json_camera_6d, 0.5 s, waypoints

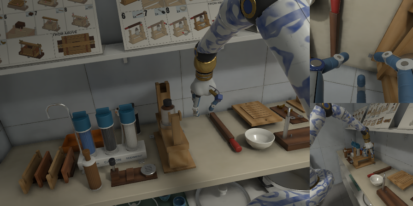R 185 19 894, 8 76 65, -99 1 11, 56, tips 0 -36 147, 31 18 147, -31 18 147. Camera 585, -11 -90 -43
{"arm": {"position": [0.185, 0.019, 0.894], "rotation": [-0.075, 0.653, -0.754, -0.994, 0.010, 0.108], "gripper": 0.056, "thumb": [0.000, -0.036, 0.147], "index": [0.031, 0.018, 0.147], "middle": [-0.031, 0.018, 0.147]}}

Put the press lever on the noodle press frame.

{"arm": {"position": [0.290, 0.064, 1.009], "rotation": [0.157, 0.610, -0.777, -0.984, 0.163, -0.071], "gripper": 0.056, "thumb": [0.000, -0.036, 0.146], "index": [0.031, 0.018, 0.146], "middle": [-0.032, 0.018, 0.147]}}
